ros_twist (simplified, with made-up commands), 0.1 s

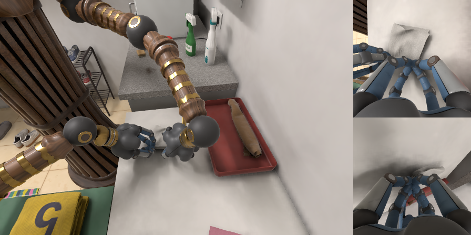R 583 -142 850, 40 47 -79, 44 66 62, 1, tips 0 -13 175, 11 1 174, -1 8 173, -10 -2 173. L 664 -119 850, -47 25 -85, 41 91 4, 2, tips 0 10 174, 11 2 175, 0 -11 174, -12 3 175. Base. Camera 834 -444 1419, -26 62 -74, 94 33 -5

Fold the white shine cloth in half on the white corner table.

right_twist: {linear: {x: 0.006, y: -0.027, z: -0.018}, angular: {x: -0.05, y: -0.02, z: 0.00}}
right_gripper: {position: 0.000}
right_thumb: {thumb_x: 0.000, thumb_y: 0.000, thumb_z: 0.000}
right_index: {index_x: 0.000, index_y: 0.000, index_z: 0.000}
right_middle: {middle_x: 0.000, middle_y: 0.000, middle_z: 0.000}
right_ring: {ring_x: 0.000, ring_y: 0.000, ring_z: 0.000}
left_twist: {linear: {x: 0.011, y: -0.028, z: -0.019}, angular: {x: -0.10, y: -0.01, z: 0.00}}
left_gripper: {position: 0.000}
left_thumb: {thumb_x: 0.000, thumb_y: 0.000, thumb_z: 0.000}
left_index: {index_x: 0.000, index_y: 0.000, index_z: 0.000}
left_middle: {middle_x: 0.000, middle_y: 0.000, middle_z: 0.000}
left_ring: {ring_x: 0.000, ring_y: 0.000, ring_z: 0.000}
cmd_vel: {linear: {x: 0.000, y: 0.000}, angular: {z: 0.00}}
